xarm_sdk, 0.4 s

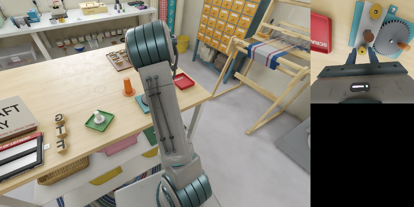R 554 -145 57, 0 0 -100, -47 88 0, 35. Base. Head -23 47. Camera -18 120 568, 63 -26 -73, -38 -92 0
arm.set_servo_cartesian([553.7, -145.4, 57.2, -179.9, -0.3, -151.8])
arm.set_gripper_position(272)
base.move(0.0, 0.0, 0.0)
head.move(-22.6, 47.3)

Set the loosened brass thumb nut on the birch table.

arm.set_servo_cartesian([553.6, -145.4, 57.5, -180.1, -0.1, -170.3])
arm.set_gripper_position(1)
head.move(-22.5, 47.2)
